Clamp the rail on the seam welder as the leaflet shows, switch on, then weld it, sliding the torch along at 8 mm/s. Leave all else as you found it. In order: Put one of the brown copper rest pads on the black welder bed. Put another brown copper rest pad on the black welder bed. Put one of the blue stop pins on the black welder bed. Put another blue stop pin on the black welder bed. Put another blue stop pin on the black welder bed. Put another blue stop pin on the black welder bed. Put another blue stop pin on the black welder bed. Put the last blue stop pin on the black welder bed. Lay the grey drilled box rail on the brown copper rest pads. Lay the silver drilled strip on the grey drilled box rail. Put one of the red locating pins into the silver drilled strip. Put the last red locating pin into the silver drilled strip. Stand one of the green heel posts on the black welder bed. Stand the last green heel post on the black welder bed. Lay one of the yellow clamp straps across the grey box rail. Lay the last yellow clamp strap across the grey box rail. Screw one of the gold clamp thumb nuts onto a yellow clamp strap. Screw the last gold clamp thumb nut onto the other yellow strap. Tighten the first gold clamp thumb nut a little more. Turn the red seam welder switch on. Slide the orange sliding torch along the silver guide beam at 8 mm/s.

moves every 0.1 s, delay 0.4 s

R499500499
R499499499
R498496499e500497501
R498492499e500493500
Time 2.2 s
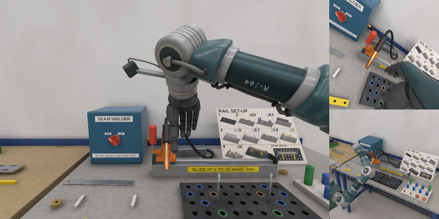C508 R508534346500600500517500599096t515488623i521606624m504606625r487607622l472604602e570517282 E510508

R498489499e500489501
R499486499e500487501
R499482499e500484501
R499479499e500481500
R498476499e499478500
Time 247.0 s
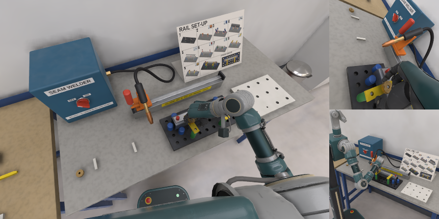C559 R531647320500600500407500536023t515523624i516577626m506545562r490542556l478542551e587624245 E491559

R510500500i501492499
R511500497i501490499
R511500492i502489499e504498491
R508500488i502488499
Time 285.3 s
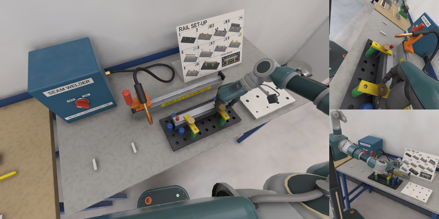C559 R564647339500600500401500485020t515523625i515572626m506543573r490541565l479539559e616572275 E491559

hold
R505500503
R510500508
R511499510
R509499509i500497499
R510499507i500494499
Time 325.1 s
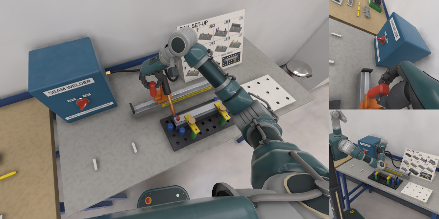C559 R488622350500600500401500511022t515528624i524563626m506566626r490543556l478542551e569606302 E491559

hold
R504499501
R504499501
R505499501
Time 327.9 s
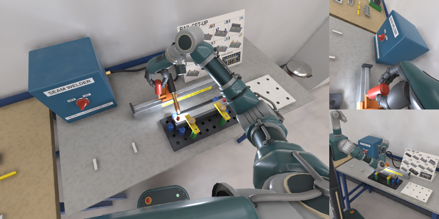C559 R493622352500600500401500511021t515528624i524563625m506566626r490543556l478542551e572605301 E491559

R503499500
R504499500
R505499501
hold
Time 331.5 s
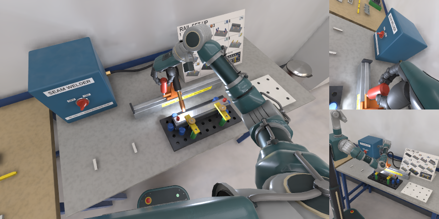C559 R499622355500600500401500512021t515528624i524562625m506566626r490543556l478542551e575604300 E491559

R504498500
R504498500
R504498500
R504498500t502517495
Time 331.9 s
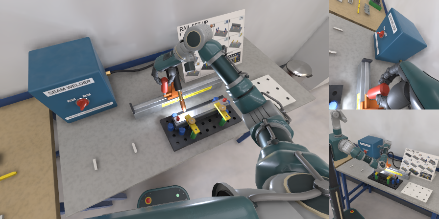C559 R500622355500600500401500511021t515528624i524562625m506566626r490543556l478542551e576604300 E491559

R504498500
R504498500
R504498500
R504498500
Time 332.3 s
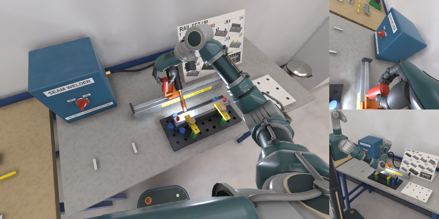C559 R500622356500600500401500511021t515528624i524562625m506566626r490543556l478542551e576604300 E491559

R505498500
hold
R505498500
hold
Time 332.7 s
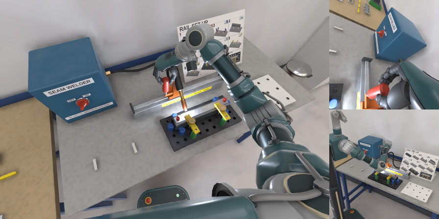C559 R501622356500600500401500511021t515528624i524562625m506566626r490543556l478542551e576603300 E491559

R504498500
R504498500
R505498500
hold
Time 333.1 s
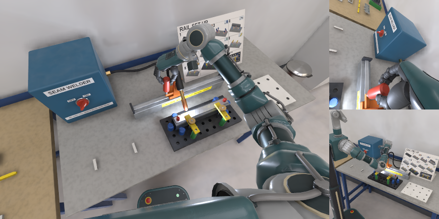C559 R502622356500600500401500511021t515528624i524562625m506566626r490543556l478542551e577603300 E491559

R505498500
hold
R505498500
hold
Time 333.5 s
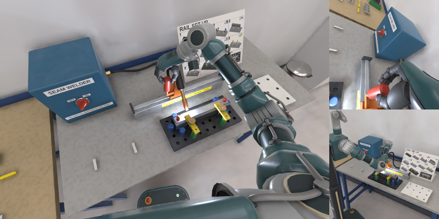C559 R502622356500600500401500511021t515528624i524562625m506566626r490543556l478542551e577603300 E491559

R505498500
hold
R504498500
hold
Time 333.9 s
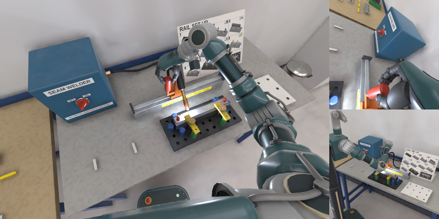C559 R503622357500600500401500511021t515528624i524562625m506566626r490543556l478542551e577603299 E491559

R503498499
hold
hold
hold
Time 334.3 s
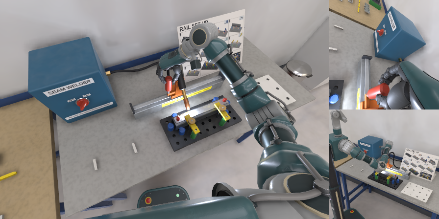C559 R504622357500600500401500511021t515528624i524562625m506566626r490543556l478542551e578603299 E491559

R503498499
hold
R504498500
R504498500
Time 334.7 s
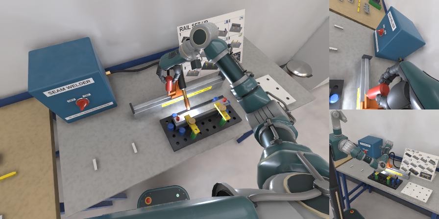C559 R504622357500600500401500511021t515528624i524562625m506566626r490543556l478542551e578603299 E491559

R505498500
hold
R504498500
R504498500
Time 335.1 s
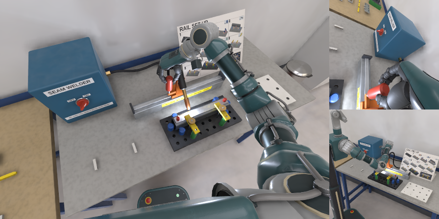C559 R505622357500600500401500511021t515528624i524562625m506566626r490543556l478542551e578603299 E491559

R505498500
hold
R504498500
R504498500
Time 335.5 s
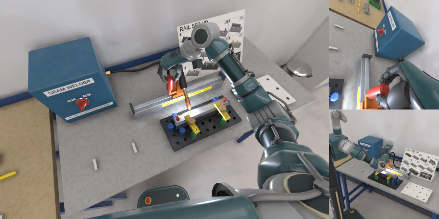C559 R505622358500600500401500511021t515528624i524562625m506566626r490543556l478542551e578602299 E491559

R504498500
R504498500
R504498500
R505498500
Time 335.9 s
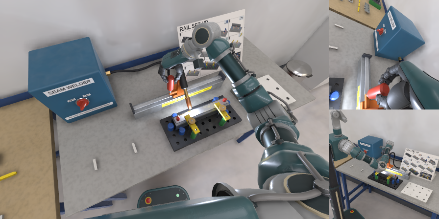C559 R506622358500600500401500511021t515528624i524562625m506566626r490543556l478542551e579602299 E491559

hold
R505498500
hold
R504498500
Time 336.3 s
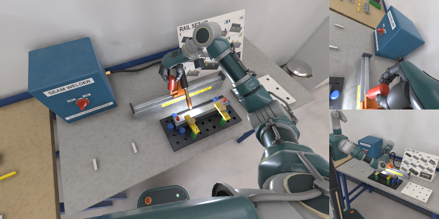C559 R507622359500600500401500511021t515528624i524562625m506566626r490543556l478542551e579602299 E491559

R504498500
R505498500
hold
R504498500
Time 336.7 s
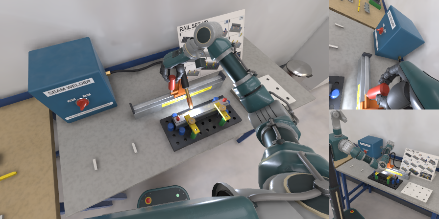C559 R508622359500600500401500511021t515528624i524562625m506566626r490543556l478542551e579602299 E491559

R504498500
R505498500
hold
R504498500
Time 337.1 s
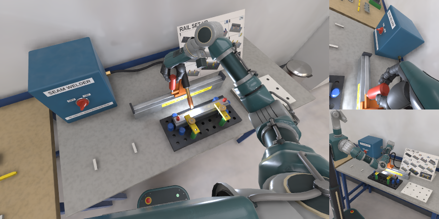C559 R508622359500600500401500511021t515528624i524562625m506566626r490543556l478542551e580602299 E491559

R504498500
R504498500
R504498500
R504498500
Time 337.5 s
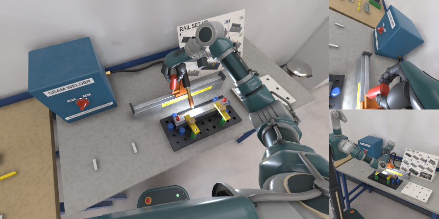C559 R509622360500600500401500511021t515528624i524562625m506566626r490543556l478542551e580602299 E491559

R505498500
hold
R504498500
R504498500
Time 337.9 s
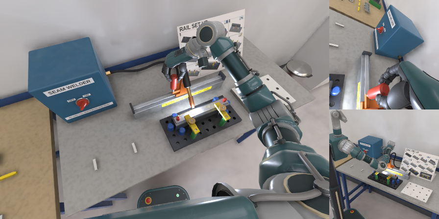C559 R510622360500600500401500511021t515528624i524562625m507566626r490543556l478542551e580602299 E491559

R504498500
R504498500
R504498500
R505498500
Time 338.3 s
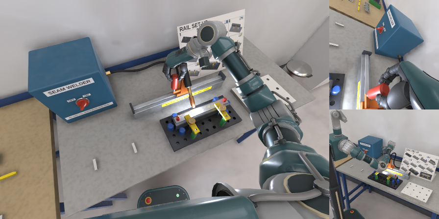C559 R510622360500600500401500511021t515528624i524562625m506566626r490543556l478542551e580601299 E491559

hold
R504498500
R504498500
R504498500
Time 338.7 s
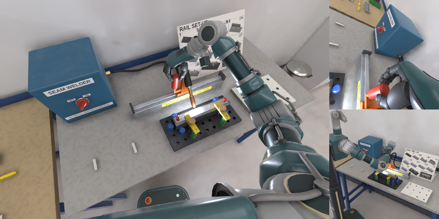C559 R511622361500600500401500511021t515528624i524562625m507566626r490543556l478542551e581601299 E491559

R504498500
R504498500
R505498500
hold
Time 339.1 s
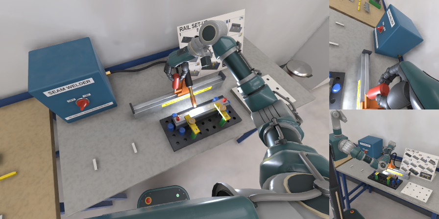C559 R512622361500600500401500511021t515528624i524562625m507566626r490543556l478542551e581601299 E491559

R504498500
R504498500
R504498500
R504498500
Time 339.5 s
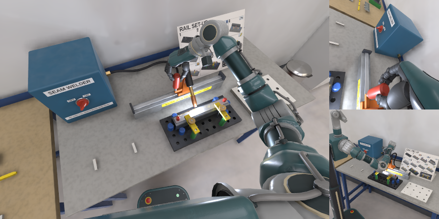C559 R513622361500600500401500511021t515528624i524562625m507566626r490543556l478542551e581601299 E491559

R504498500
R504498500
R504498500
R505498500
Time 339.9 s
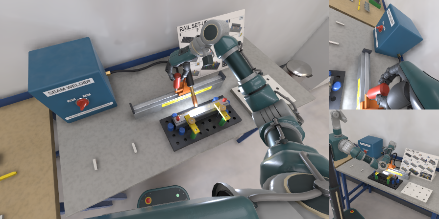C559 R513622362500600500401500511021t515528624i524562625m507566626r490543556l478542551e581601299 E491559

R505498500
R505498500
R504498500
R504498500
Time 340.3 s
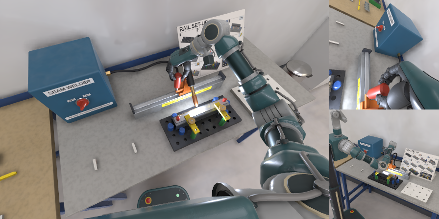C559 R514622362500600500401500511021t515528624i524562625m507566626r490543556l478542551e581601299 E491559

R504498500
hold
hold
hold
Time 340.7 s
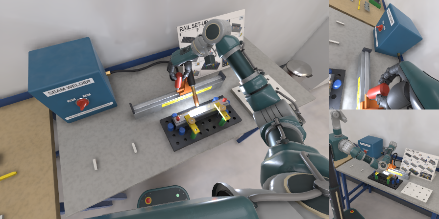C559 R515622362500600500401500511021t515528624i524562625m507566626r490543556l478542551e582600299 E491559

hold
R503498499
R504498500
R505498500
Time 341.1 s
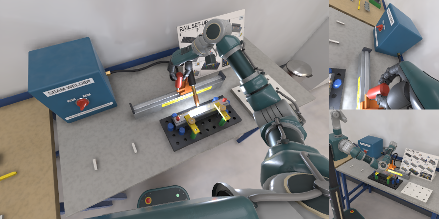C559 R515622362500600500401500511021t515528624i524562625m507566626r490543556l478542551e582600299 E491559

R505498500
R505498500t503517495i497487496
R504498500
R504498500
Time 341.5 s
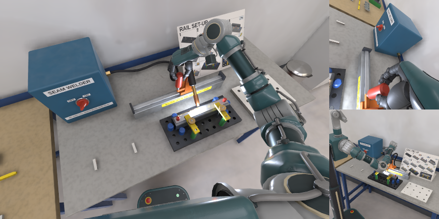C559 R516622363500600500401500511021t515528624i524562625m507566626r490543556l478542551e582600298 E491559

R504498500
R504498500
R504498500
R504498500
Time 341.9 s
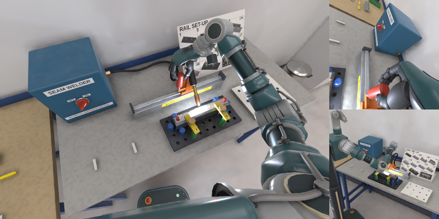C559 R517622363500600500401500511022t516528624i524563625m507566626r490543556l478542551e582600298 E491559

R504498500
R504498500
R504498500
R504498500
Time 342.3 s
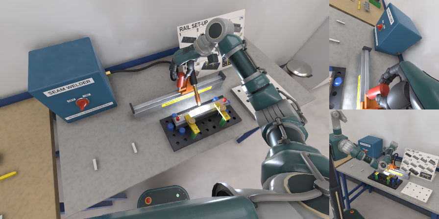C559 R517622363500600500401500511022t516528624i524563626m506566626r490543556l478542551e583600298 E491559

R504498500
R504498500
R504498500
R505498500
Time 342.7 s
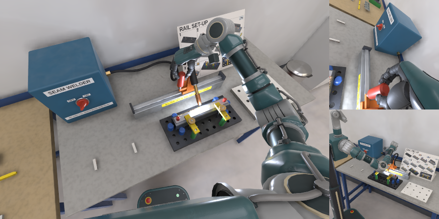C559 R518622364500600500401500511022t516528624i524563626m506566626r490543556l478542551e583600298 E491559

hold
R504498500
R504498500
R504498500
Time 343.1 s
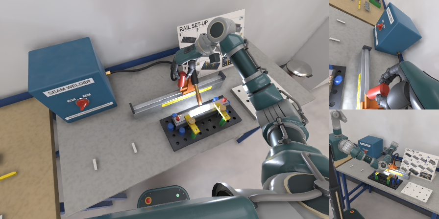C559 R519622364500600500401500511022t516528624i524563626m507566626r490543556l478542551e583600298 E491559

R505498500
hold
R504498500
R504498500
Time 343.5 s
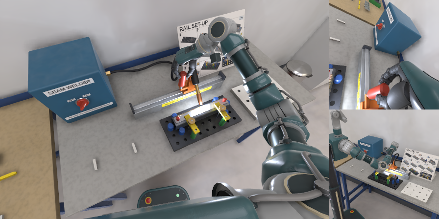C559 R519622364500600500401500511022t516528624i524563626m507566626r490543556l478542551e583599298 E491559

R504498500
R504498500
R504498500
R505498500
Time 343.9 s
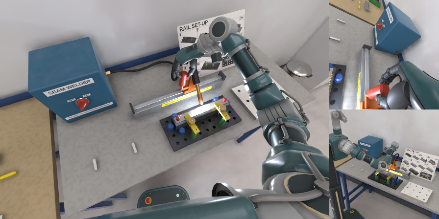C559 R520622365500600500401500511022t516528624i524563626m507566626r490543556l478542551e583599298 E491559

hold
R504498500
R504498500
R504498500t502517496
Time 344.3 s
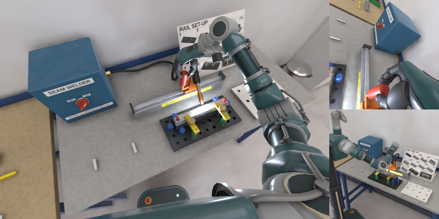C559 R521622365500600500401500511022t516528624i524563626m507566626r490543556l478542551e584599298 E491559

R505498500
hold
R505498500
hold
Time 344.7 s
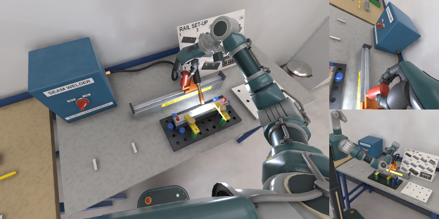C559 R522622365500600500401500511022t516528624i524563626m507566626r490543556l478542551e584599298 E491559

R504499500
R504499500
R505498500
hold
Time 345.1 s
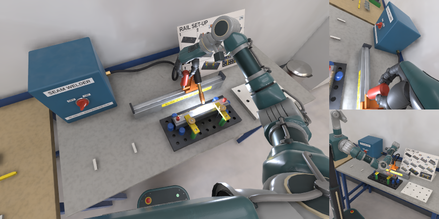C559 R522622366500600500401500511022t515528625i524563626m506566626r490543556l478542551e584599298 E491559

R504498500
R504498500
R504498500
R504498500
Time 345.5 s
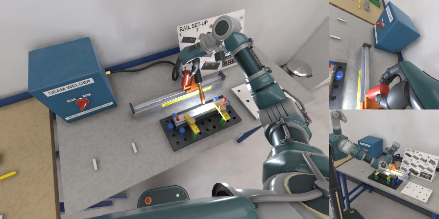C559 R523622366500600500401500511022t515528625i524563626m506566626r490543556l478542551e584599298 E491559

R504498500
R504498500
R504498500
R504498500
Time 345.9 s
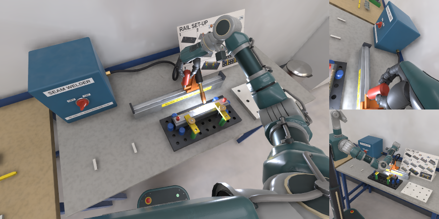C559 R524622366500600500401500511022t515528625i524563626m506566626r490543556l478542551e584598298 E491559

R505499500
hold
R504498500
R504498500
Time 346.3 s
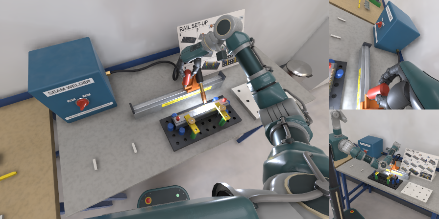C559 R524622367500600500401500511022t515528625i524563626m506566626r490543556l478542551e585598298 E491559

R505498500
R505498500
R505498500
R504498500
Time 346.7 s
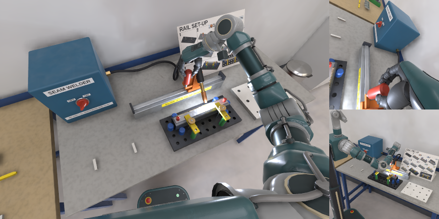C559 R525622367500600500401500511022t515528625i524563626m506566626r490543556l478542551e585598298 E491559

hold
hold
hold
R503498499
